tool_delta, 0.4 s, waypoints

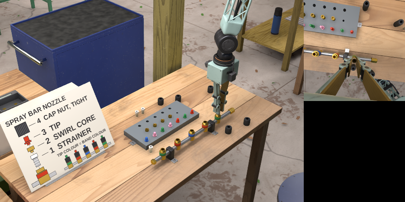R 308 1136 1596, 1 100 0, 72 -1 69, 17. Base. Camera 1248, 0 57 82, 100 0 0

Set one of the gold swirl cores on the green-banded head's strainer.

R500500500500500500513 B500500501
